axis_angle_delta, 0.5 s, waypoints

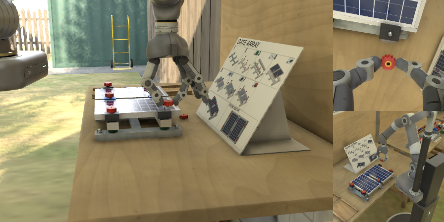R 543 -32 121, 1 0 -100, 95 30 1, 24, tips 0 -25 175, 30 101 173, 0 22 178, -30 100 174. Base. Camera 555 -1069 348, -2 97 -25, 100 1 -1

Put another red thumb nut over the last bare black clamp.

position: -1.6 1.4 1.3; rotation: 0.00 0.00 1.00 59.0; gripper: 0.9; thumb: 0.0 0.4 -0.1; index: 0.0 0.0 0.0; middle: 0.0 -0.7 -0.2; ring: 0.0 0.0 0.0
base: 0.0 0.0 0.0
